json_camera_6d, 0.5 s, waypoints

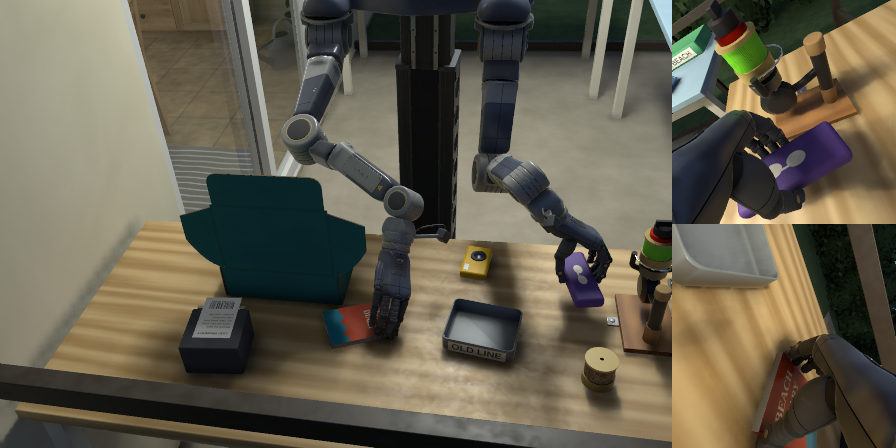R 102 191 1420, -32 80 51, 12 57 -82, 96, tips 13 -9 124, 21 103 125, 4 103 125, -13 98 121, -28 98 106. L 492 106 1368, 8 89 46, -100 5 9, 51, tips 15 -15 124, 21 -81 125, 4 -80 125, -12 -80 122, -28 -78 109. Camera 1030, -9 -79 -60
{"right": {"position": [0.102, 0.191, 1.420], "rotation": [0.942, 0.199, 0.271, 0.115, 0.568, -0.815], "gripper": 0.096, "thumb": [0.013, -0.009, 0.124], "index": [0.021, 0.103, 0.125], "middle": [0.004, 0.103, 0.125], "ring": [-0.013, 0.098, 0.121], "little": [-0.028, 0.098, 0.106]}, "left": {"position": [0.492, 0.106, 1.368], "rotation": [-0.056, 0.460, -0.886, -0.995, 0.046, 0.086], "gripper": 0.051, "thumb": [0.015, -0.015, 0.124], "index": [0.021, -0.081, 0.125], "middle": [0.004, -0.080, 0.125], "ring": [-0.012, -0.080, 0.122], "little": [-0.028, -0.078, 0.109]}}

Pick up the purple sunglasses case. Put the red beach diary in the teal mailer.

{"right": {"position": [0.160, 0.181, 1.422], "rotation": [0.945, 0.281, 0.166, -0.030, 0.582, -0.812], "gripper": 0.082, "thumb": [0.016, 0.011, 0.128], "index": [0.021, 0.091, 0.128], "middle": [0.004, 0.097, 0.126], "ring": [-0.013, 0.096, 0.121], "little": [-0.028, 0.097, 0.106]}, "left": {"position": [0.493, 0.106, 1.368], "rotation": [-0.055, 0.460, -0.886, -0.995, 0.046, 0.086], "gripper": 0.037, "thumb": [0.014, -0.032, 0.121], "index": [0.021, -0.072, 0.124], "middle": [0.005, -0.074, 0.124], "ring": [-0.012, -0.077, 0.121], "little": [-0.028, -0.077, 0.109]}}
